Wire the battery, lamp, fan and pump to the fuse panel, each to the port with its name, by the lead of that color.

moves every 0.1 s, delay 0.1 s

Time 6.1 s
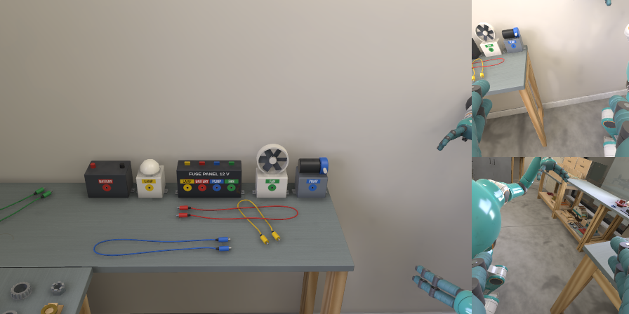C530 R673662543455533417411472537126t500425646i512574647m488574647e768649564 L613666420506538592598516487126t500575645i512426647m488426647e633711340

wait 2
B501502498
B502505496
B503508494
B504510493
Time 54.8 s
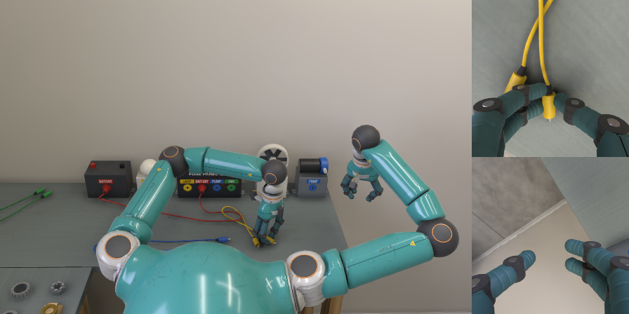C530 R594689528516596525414501551032t500475645i512524647m488524646e619669457 L525718516500600500574500567007t500511645i512488646m488486646e455665536

L484479506503493494500e473484502
L476477509504484489500
L471480510504473486500
L469486512503466486500
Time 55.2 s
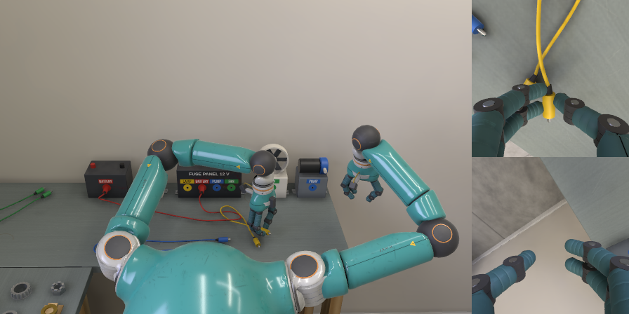C530 R594689528516596525414501551032t500475645i512524647m488524646e619669458 L519710519509600505565491576007t500511645i512489646m488486646e444659537

L468490513500463488500
L467492514497462491500
L465493516495461494500
L465494516494462496500
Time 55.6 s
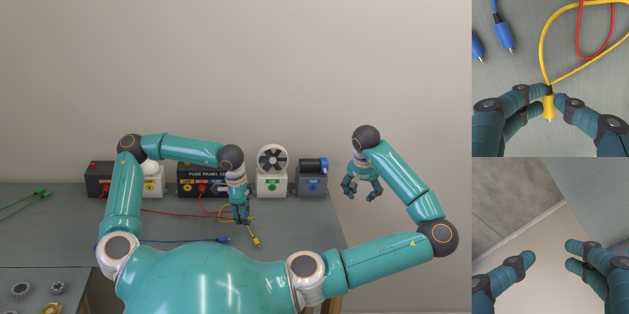C530 R594689528516596525414501551032t500475645i512524647m488524646e619669457 L505705524521597513514483598007t500511645i512489646m488486646e423655537

L464496517492461497500e464494490
L463497519492461497500e465498490
L463499519493462497500e466501490
L464501520493462496500
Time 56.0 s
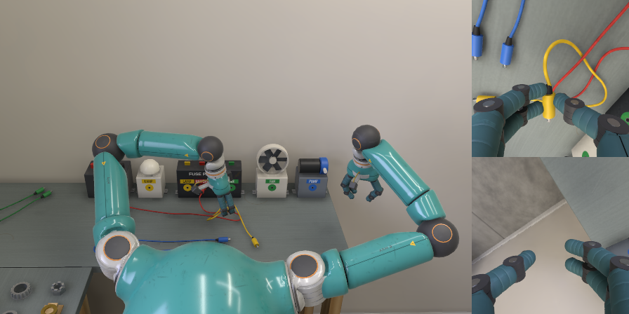C530 R594689528516596525414501551032t500475645i512524647m488524646e619669457 L490703532518597514457495590007t500511645i512489646m488486646e407654533

L465501520494462496500
L467502521493463494500
L469504522490463492500
L470506523488466490500
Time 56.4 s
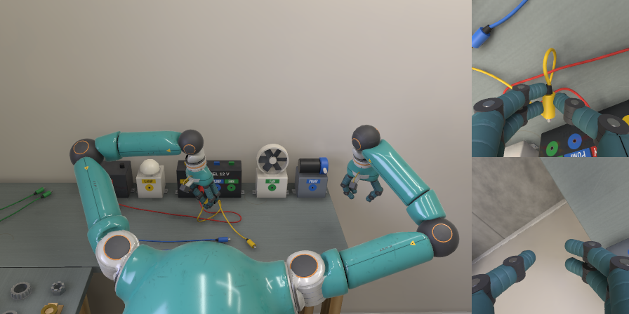C530 R594689528516596525414501551032t500475645i512524647m488524646e619668457 L473704542518598512412511546007t500511645i512489646m488486646e388658527

L471507524487472488500
L476508525488481488500
L482509525491491491500
L489509521494497494500e492507496
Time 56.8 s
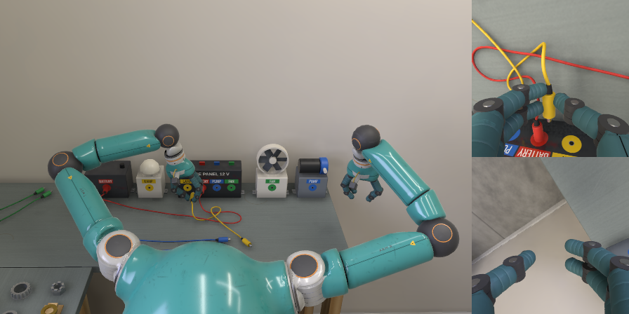C530 R594689528516596525414501551032t500475645i512524647m488524646e619668457 L463707551529596503405529509007t500511645i512489646m488486646e378664523

L495507515
L498503508
hold
hold
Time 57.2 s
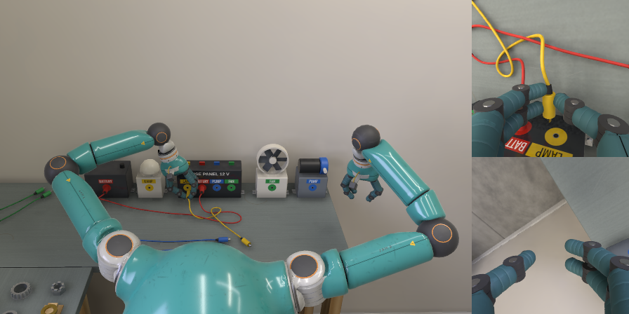C530 R594689528516596525414501551032t500475645i512524647m488524646e619669458 L460710558534594499406534505007t500511645i512489646m488486646e376666522

hold
L499500503499500500500
L497500506498499500500
L496501507498499500500
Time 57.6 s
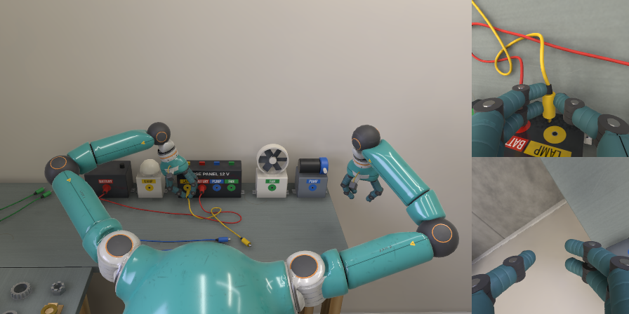C530 R594689528516596525414501551032t500475645i512524647m488524646e619669458 L459710559534594498406534504007t500511645i512489646m488486646e377666522

L496501507498500500500
L498500506
L500500507
L500500508
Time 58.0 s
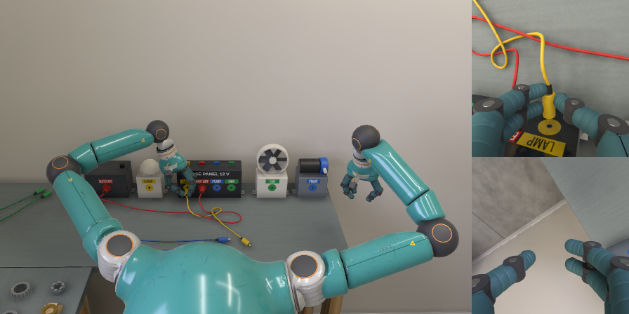C530 R594689528516596525414501551032t500475645i512524647m488524646e619669458 L458710562534594496406534503007t500511645i512489646m488486646e377667523

L500500508
L500500508
L500500509
L499500510
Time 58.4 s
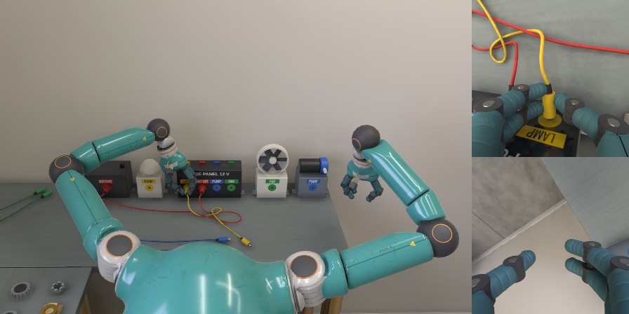C530 R594689528516595525414501551032t500475645i512524647m488524646e619669458 L458710565534594496406534504007t500511645i512488646m488486646e379667524

L499500511
L499500511
hold
hold
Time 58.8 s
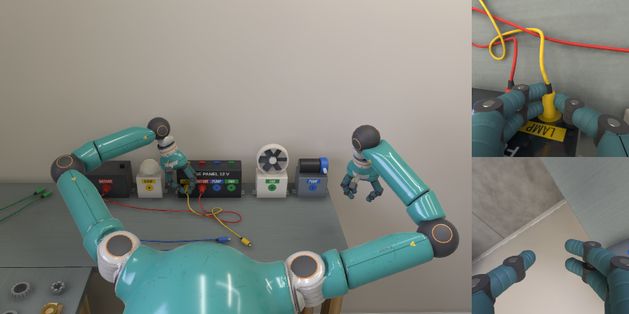C530 R594689528516595525414501551032t500475645i512524647m488524646e619669458 L458710566534594496406534504007t500511645i512488646m488486646e380667525

L500501502
L501501498
L501500498
hold
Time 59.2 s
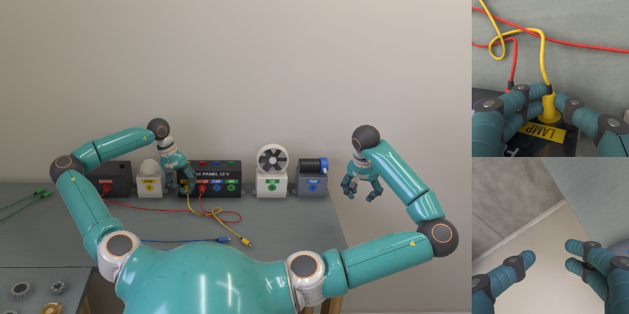C530 R594689528516596525414501551032t500475645i512524647m488524646e619669458 L458710566534594497406534504007t500511645i512489646m488486646e379667525

hold
Lt500486493i500511495m500511495
L501499498t500497497i500502498m500503498
L501495497t500509500i500491500m500493500
L503488494t500513501i500487501m500490501
L507478490505502503500t500513501i500487501m500489501
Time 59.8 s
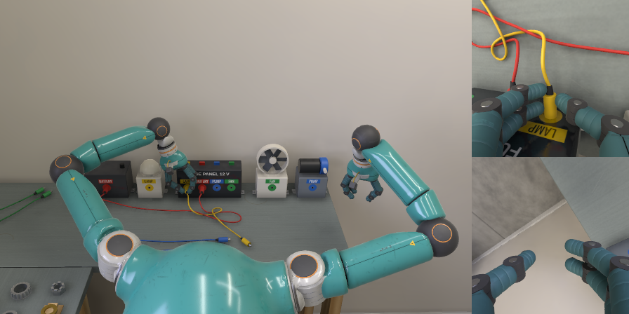C530 R594689528516596525414501551032t500475645i512524647m488524646e619669458 L458708565534594497406534503013t500516644i512486646m488484646e379667525

L512470488510507507500t500508501i500493501m500493501
L518467488516516510500t500503500i500497500m500497500
L521468487520525513500e523476504
L522472487519531513500e525477504
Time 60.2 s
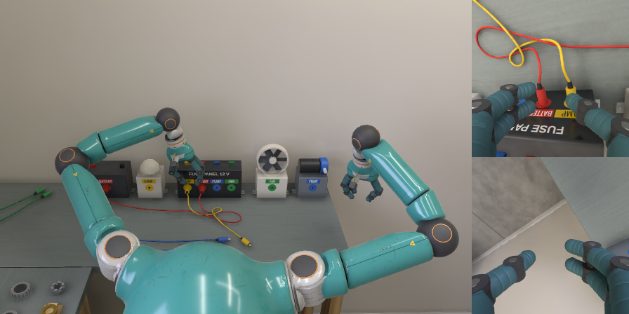C530 R594689528516596525414501551032t500475645i512524647m488524646e619669458 L464696560524597509406521525033t500526645i512476647m488476647e384661525

L523476486516535512500
L525480484512539510500
L527484482508540509500
L528491479506540508500
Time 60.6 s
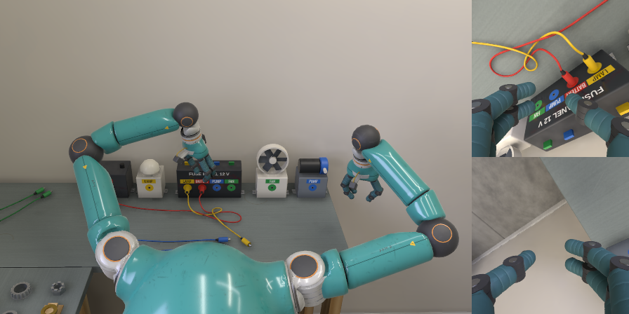C530 R594689528516596525414501551032t500475645i512524647m488524646e619669458 L474686554517596521432496573033t500526645i512476647m488476646e394653527

L528497476505540508500
L528504472505540508500e522495506
L528509470505540507500
L527514469504538507500
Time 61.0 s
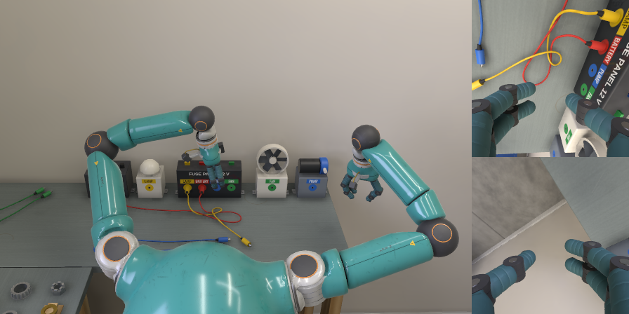C530 R594689528516596525414501551032t500475645i512524647m488524646e619669458 L487685542518597519487483598033t500526645i512476647m488476646e405650531

L525519468502538507500
L524522468500538508500
L523524469498537510500
L522526469496533511500
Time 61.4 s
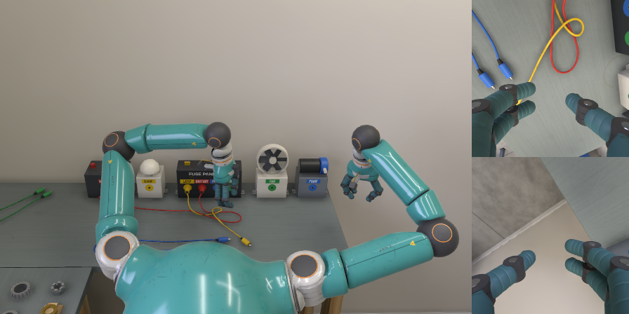C530 R594689528516596525414501551032t500475645i512524647m488524646e619668457 L497694528516598512544482588033t500526645i512476647m488476646e416652534

L520526471495527511500
L516524476495518510500
L512521481496510508500e528504500
L508516488497504505500
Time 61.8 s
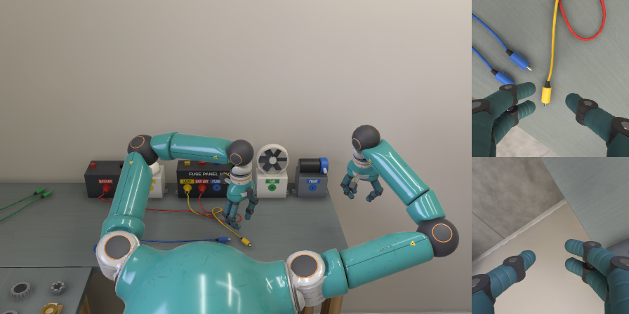C530 R594689528516596525414501551032t500475645i512524647m488524646e619668457 L505705516503600502574497567033t500526645i512476647m488476646e433657537

L504510494
L501505498
hold
L500500500
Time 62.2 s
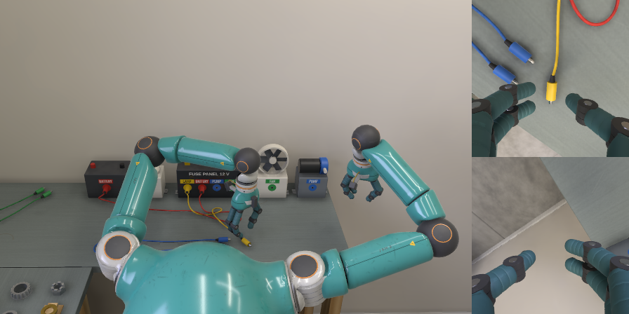C530 R594689528516596525414501551032t500475645i512524647m488524646e619669458 L506708513500600500575500566033t500526645i512476647m488476646e437658537

hold
L501501500t500497500i500503500m500503500
L502508500t500496499i500503499m500503499
L502517501500501500500t500497500i500503500m500503500
L502520501t500496499i500504499m500504499
L501519501t500490497i500508498m500508498
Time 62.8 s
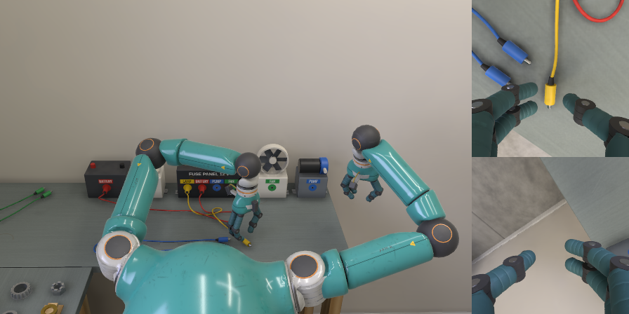C530 R594689528516596525414501551032t500475645i512524647m488524646e619669458 L507713513500600500576500565027t500522645i512478646m488479646e438660538

L500515500t500498500i500501500m500501500
L500510500t500503501i500498501m500498501
L500505500
hold
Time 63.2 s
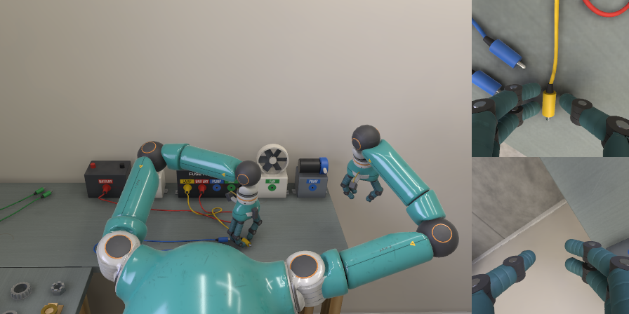C530 R594689528516596525414501551032t500475645i512524647m488524646e619669458 L507719513500600500576500565022t500520645i512481646m488481646e439663539

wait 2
Lt500496500i500505500m500504500
hold
Li500505500
Lt500496500i500505500m500504500
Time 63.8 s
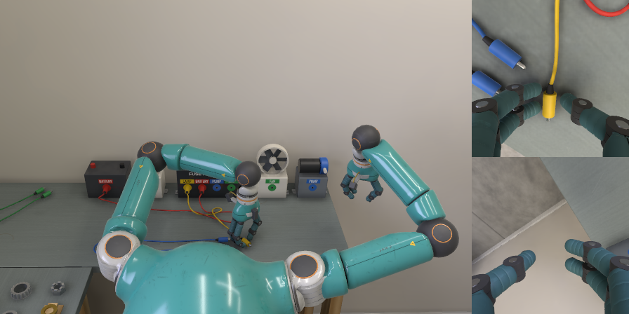C530 R594689528516596525414501551032t500475645i512524647m488524646e619669458 L507719513500600500576500565019t500519645i512483647m488483646e439663539

Lt500496500i500505500m500504500
Li500505500
Lt500496500i500505500m500504500
Lt500501500i500505500m500499500
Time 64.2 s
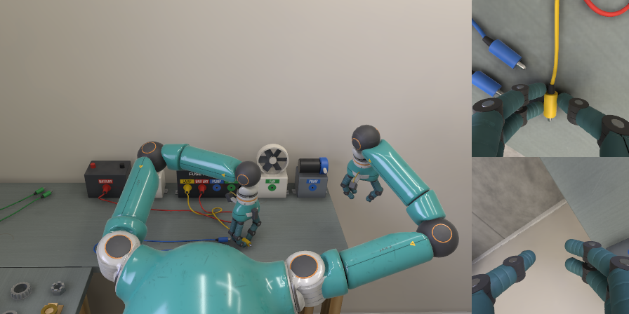C530 R594689528516596525414501551032t500475645i512524647m488524646e619669458 L507719513500600500576500565012t500516645i512488647m488486646e439663539

Lt500495498i500505498m500504499
Lt500488495i500509496m500509497
Lt500481492i500512494m500513495
Lt500488495i500508496m500507497
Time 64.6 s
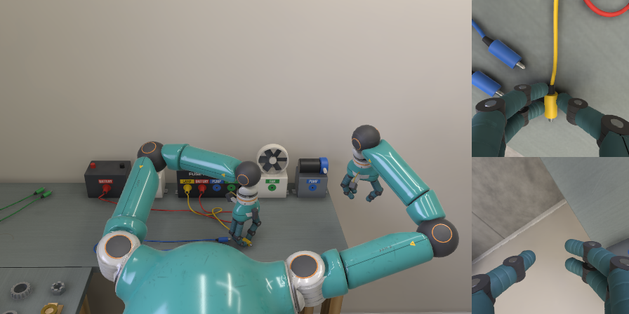C530 R594689528516596525414501551032t500475645i512524647m488524646e619669458 L507719514500600500576500565008t500514645i512490646m488488646e439663539

L499497500i500509496m500508497
L498492500t500489495m500509497
L492484503501498498500t500488495
L482478506502493496500
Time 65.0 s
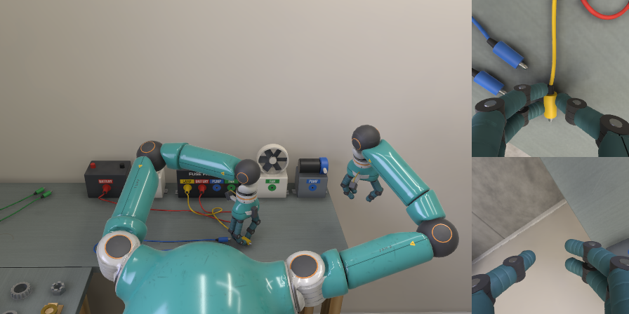C530 R594689528516596525414501551032t500475645i512524647m488524646e619669458 L507717514500600500576500566008t500513645i512490646m488488646e438663539

L471477509503484494500i500510496m500510496
L465481512503472494500t500487495
L462485514502464495500
L461488515499461498500t500487494i500511496m500511496e455489488
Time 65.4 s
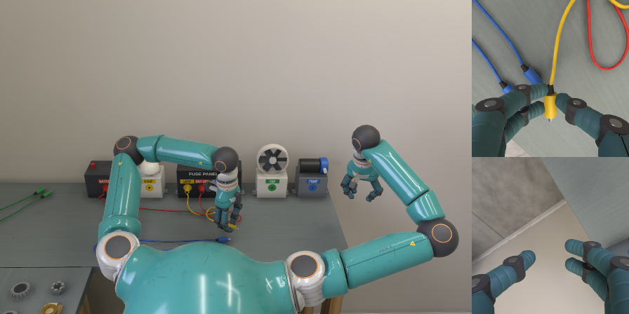C530 R594689528516596525414501551032t500475645i512524647m488524646e619669458 L494708518507600506551491586007t500513645i512490646m488488646e422658538

L459491516497460500500i500511495
L458494517497460501500t500486493m500511495
L458495517497462501500i500512495m500512495
L457496518497462501500
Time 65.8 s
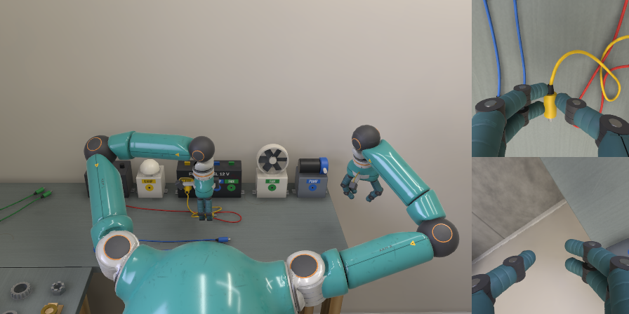C530 R594689528516596525414501551032t500475645i512524647m488524646e619668457 L476704526504600505494495600007t500513645i512490646m488488646e403655533

L457497519498462501500t500485493
L457499520499462500500t500484493i500513495
L457500520500462499500m500513495e464505477
L458501521501462499500t500484492i500513494
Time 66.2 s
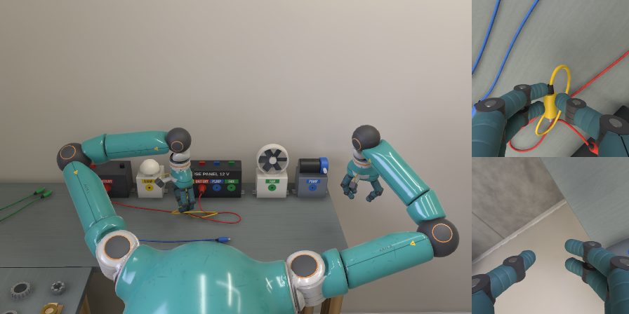C530 R594689528516596525414501551032t500475645i512524647m488524646e619668457 L457703534502600503441499580007t500513645i512490646m488488646e386657525

L459501522502461499500
L461503522501461499500
L464505524500463499500
L465507526498468500500
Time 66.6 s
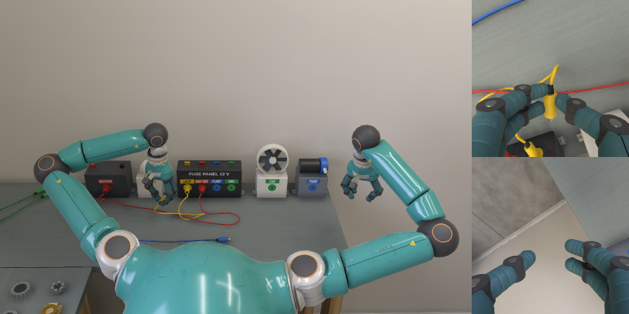C530 R594689528516596525414501551032t500475645i512524647m488524646e619668457 L439704544501600505406500534007t500513645i512490646m488488646e373661516

L470508527497477500500
L478509526496488500500
L486508521497496501500
L494506515499499501500
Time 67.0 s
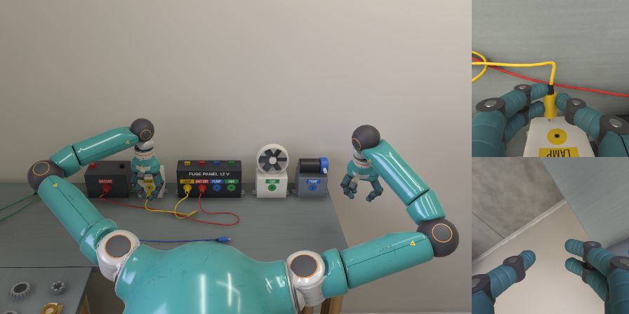C530 R594689528516596525414501551032t500475645i512524647m488524646e619668457 L428708555501600499400501505007t500513645i512490646m488488646e369665513

L498504508
L500501503
hold
hold
L500500500
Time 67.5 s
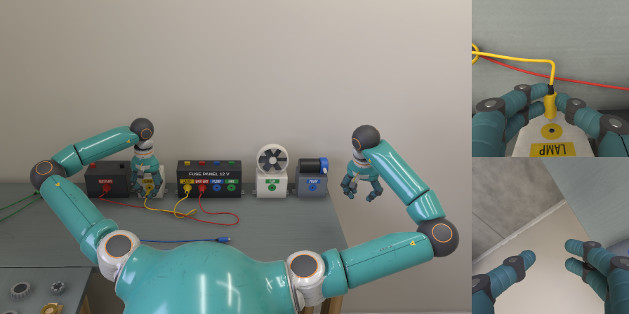C530 R594689528516596525414501551032t500475645i512524647m488524646e619668457 L427709558500600499400500505007t500513645i512490646m488488646e369665515

L500501502499500500500
L499502506498498500500e503497502
L499502509498498500500
L500501509
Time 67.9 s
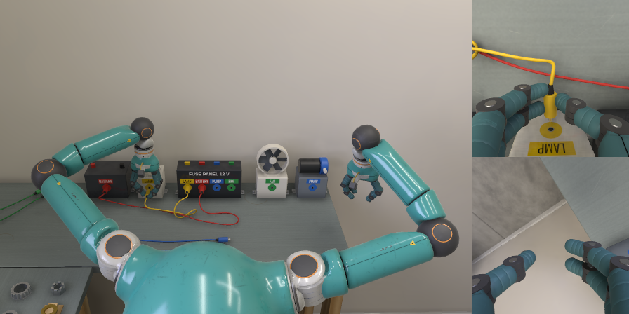C530 R594689528516596525414501551032t500475645i512524647m488524646e619668457 L426710560500600497400500503007t500513645i512490646m488488646e370665515

L500501508
L500500507
L500499507
L500500508
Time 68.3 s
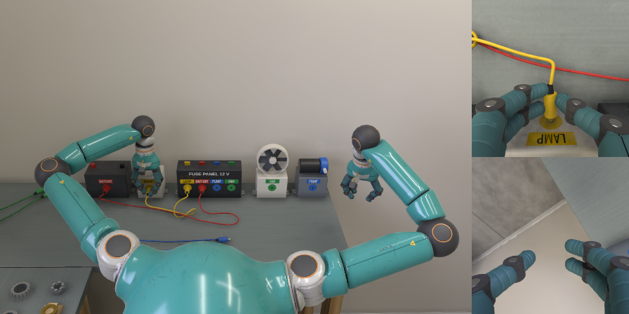C530 R594689528516596525414501551032t500475645i512524647m488524646e619668457 L426710563500600497400500503007t500513645i512490646m488488646e372665517

L500500510
L500500511
L500500511
hold
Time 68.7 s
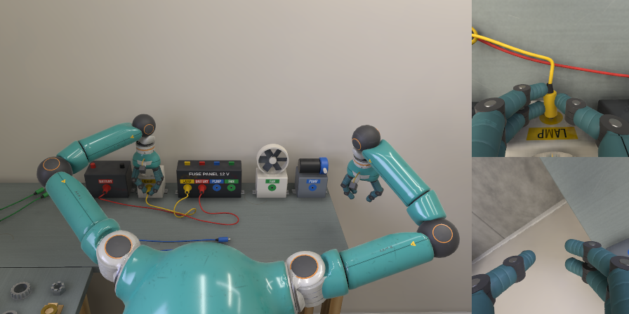C530 R594689528516595525414501551032t500475645i512524647m488524646e619668457 L427710564500600496400500503007t500513644i512489646m488488646e373665518

hold
hold
L500500502
L500500499
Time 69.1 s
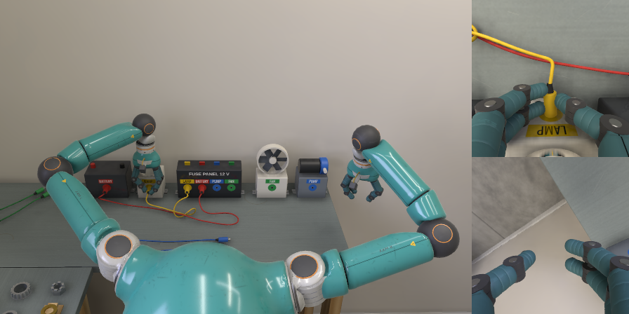C530 R594689528516595525414501551032t500475645i512524647m488524646e619668457 L426710565500600496400500503007t500513644i512489646m488488646e373665519

L500500499
hold
hold
Lt500486494i500511495m500511495
L500498499t500497498i500501498m500502498
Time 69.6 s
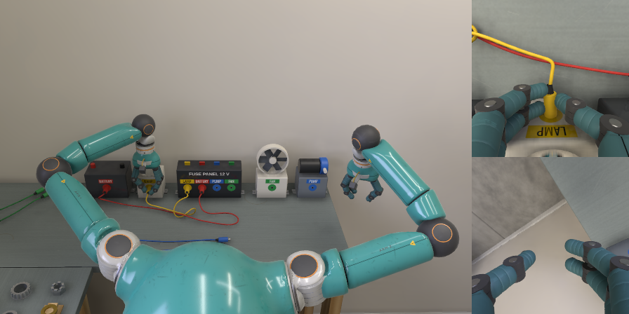C530 R594689528516596525414501552032t500475645i512524647m488524646e619668457 L426710565500600497400500503007t500513644i512490646m488488646e373665518

L499494497t500508500i500490500m500492500
L497489495t500512501i500487500m500489500
L489480493503500500500t500513501i500487501m500488501
L479472493507501500500t500507501m500493501
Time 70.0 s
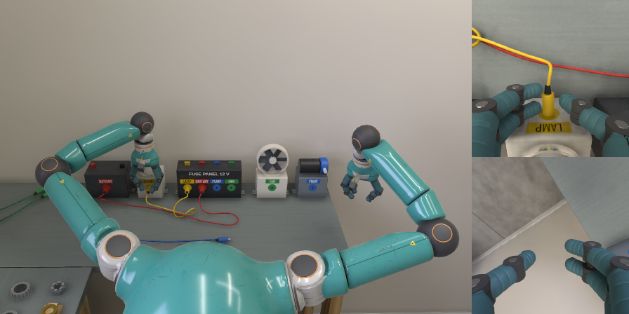C530 R594689528516596525414501551032t500475645i512524647m488524646e619668457 L424705563500600499400500503027t500523645i512479646m488479646e371664516

L467467495512504502500i500497500
L458465497514506504500i500499500
L452468499512508505500
L448473501509509506500
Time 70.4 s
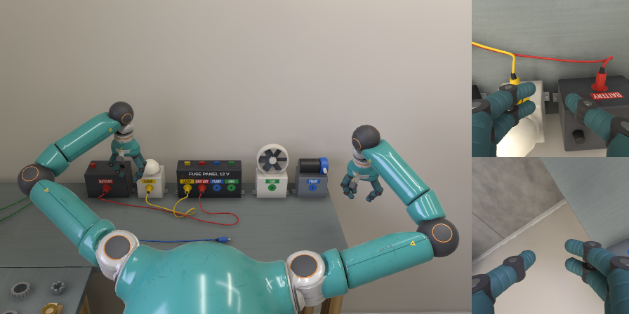C530 R594689528516596525414501551032t500475645i512524647m488524646e619668457 L410692562497599516401496509032t500525645i512476646m488476647e364664507

L445481503505508506500
L444488505501508506500
L442495506499508506500
L442502507498508506500
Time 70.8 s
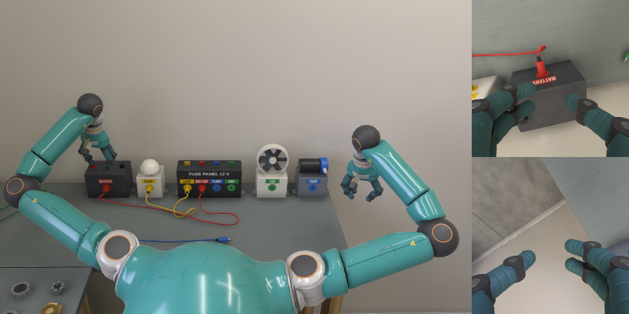C530 R594689528516596525414501551032t500475645i512524647m488524646e619668457 L385684564491597523403486522032t500525645i512476646m488476647e358667499

L443510507498508506500
L444517508498508505500
L446523508495509503500
L448527508492509500500
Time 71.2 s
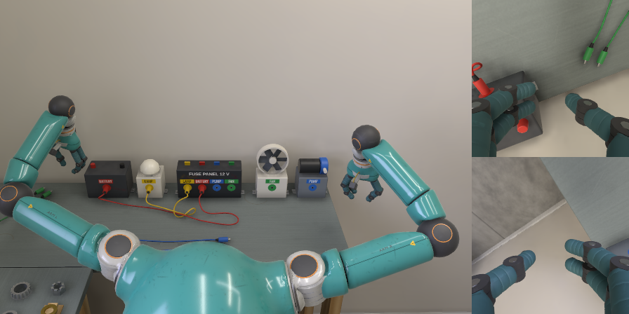C530 R594689528516596525414501551032t500475645i512524647m488524646e619668457 L360690567487597521408480534032t500525645i512476646m488476647e355670493

L454529508490508496500
L460530508488506493500
L469527507489504493500
L478522505492503494500e512498522
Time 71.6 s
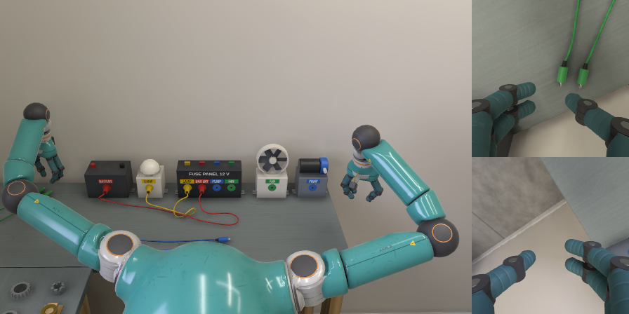C530 R594689528516596525414501551032t500475645i512524647m488524646e619668457 L340702570495600506411493545032t500525645i512476646m488476647e356671498

L487515503496501496500
L493509502499500499500
L497505501
hold
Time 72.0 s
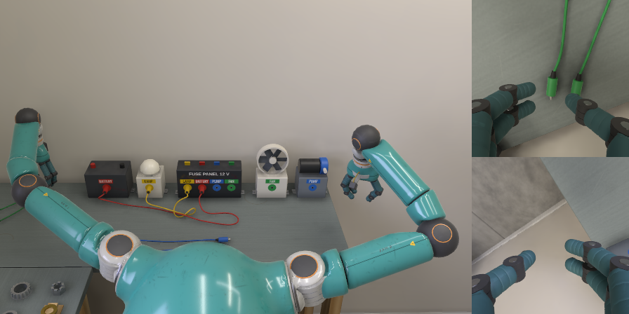C530 R594689528516596525414501551032t500475645i512524647m488524646e619669458 L335708571500600500412500547032t500525645i512476646m488476647e360670504

L501500500500500500500
hold
L500502500t500497500i500503500m500503500
L498509499500503500500t500496499m500504499
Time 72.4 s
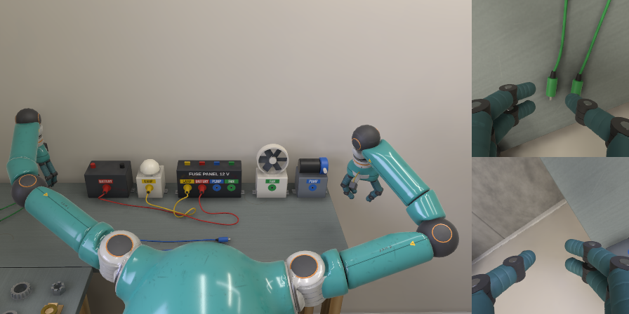C530 R594689528516596525414501551032t500475645i512524647m488524646e619669458 L335708571500600500412500547032t500525645i512476646m488476647e360671504

L496517498500505500500t500497500m500503500
L497521498500504500500t500495499i500503499m500504499
L499521499t500490497i500507498m500508498
L500516500t500501500i500500501m500499500
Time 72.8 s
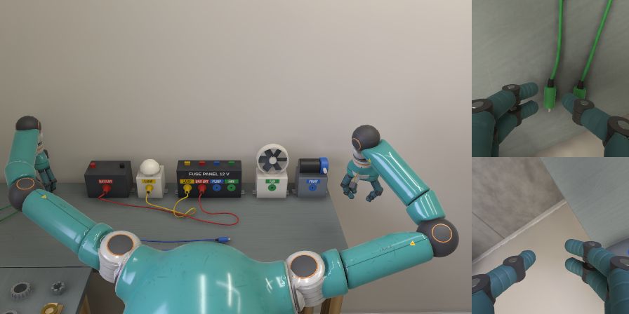C530 R594689528516596525414501551032t500475645i512524647m488524646e619669458 L334716571500600500414500551023t500520645i512479646m488480646e358672502

L500510500m500498501
Lt500506502i500497501m500496501
L500501500
hold
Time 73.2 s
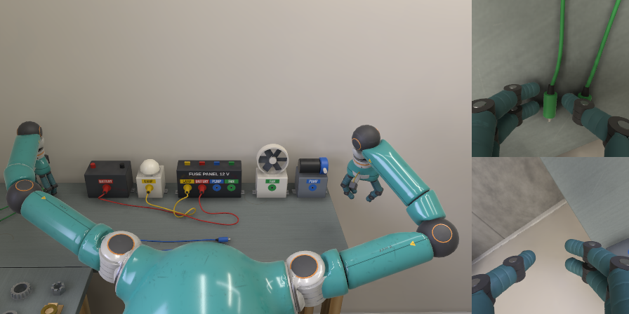C530 R594689528516596525414501551032t500475645i512524647m488524646e619669458 L334719570500600500414500551024t500521645i512480646m488480646e357673501

Li500499500
Lt500497500i500503500m500503500
Lt500496500i500504500m500504500
hold
Lt500496500i500504500m500504500
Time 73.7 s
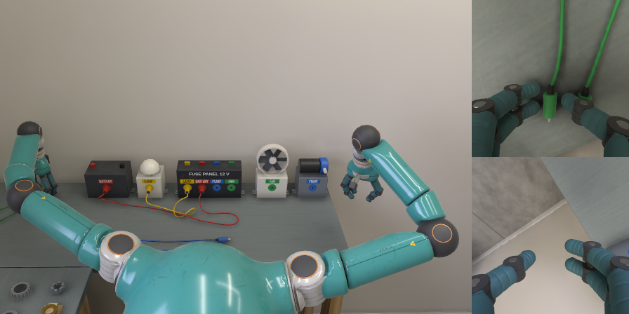C530 R594689528516596525414501551032t500475645i512524647m488524646e619669458 L334719571500600500414500551020t500519645i512482646m488482646e357673501

Lt500496500i500504500m500504500
Lt500496500i500504500m500504500
L500501500t500496500i500504500m500504500
Lt500496500i500504500m500504500
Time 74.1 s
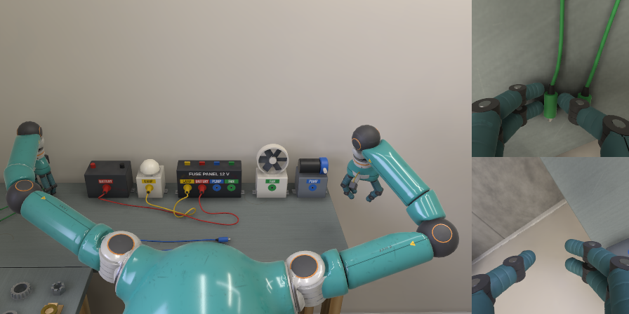C530 R594689528516596525414501551032t500475645i512524647m488524646e619669458 L334719571500600501414499551013t500516645i512486646m488486646e357673501

Lt500501500i500504500m500499500
Lt500501500i500505500m500499500
Lt500497499i500502499m500503499
Lt500489496i500506497m500508497
